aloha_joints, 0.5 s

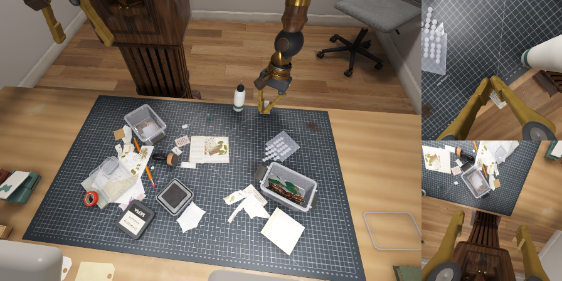R joints 120 6 82 82 120 90 -106, 429 34 286, 0 0 -100, 0 -100 0, 100. L joints 146 46 -26 113 2 -10 -78, 362 478 18, 26 -13 -96, -43 -90 0, 0. Torso joints 300. Camera 828 369 550, -52 -8 -85, -12 99 -3
[2.551, 0.805, -0.456, 1.964, 0.039, -0.167, -1.359, 0.00, 2.100, 0.108, 1.429, 1.439, 2.086, 1.566, -1.849, 1.00, 0.300]

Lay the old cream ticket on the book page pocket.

[2.602, 0.772, -0.497, 1.995, 0.055, -0.178, -1.335, 0.00, 2.100, 0.108, 1.429, 1.438, 2.086, 1.567, -1.849, 1.00, 0.300]
